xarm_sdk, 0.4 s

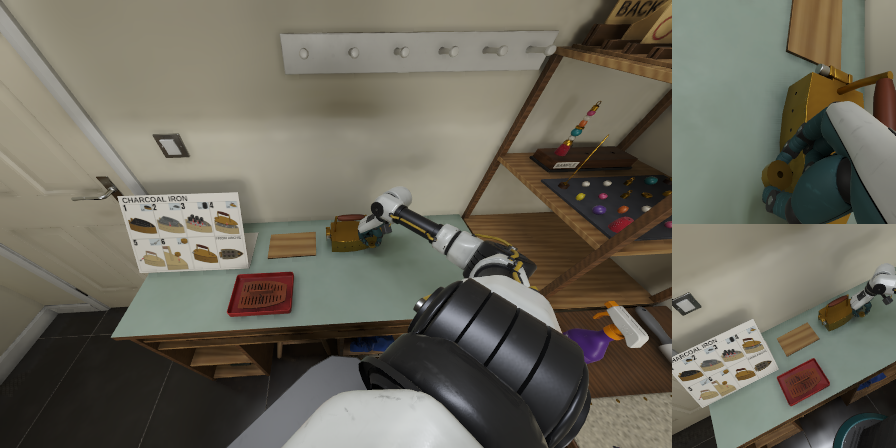R 366 -511 108, -21 -16 -97, 83 50 -26, 11, tips 16 28 124, 16 64 125, 7 45 63, -10 43 56, -22 41 51. Base. Camera 51 -60 761, 53 -46 -72, -66 -75 0
arm.set_servo_cartesian([366.2, -510.6, 107.7, -165.0, 1.5, 121.5])
arm.set_gripper_position(99)
arm.move_thumb(15.7, 28.3, 123.7)
arm.move_index(15.8, 64.1, 125.1)
arm.move_middle(6.7, 44.9, 62.7)
arm.move_ring(-10.0, 43.2, 55.9)
arm.move_little(-21.7, 41.3, 51.2)
base.move(0.0, 0.0, 0.0)

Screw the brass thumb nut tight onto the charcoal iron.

arm.set_servo_cartesian([383.4, -585.5, 122.3, -168.9, -0.2, 115.1])
arm.set_gripper_position(0)
arm.move_thumb(17.3, 46.8, 118.3)
arm.move_index(17.8, 47.0, 119.3)
arm.move_middle(6.7, 44.4, 63.1)
arm.move_ring(-10.3, 42.6, 56.1)
arm.move_little(-21.5, 41.7, 51.2)
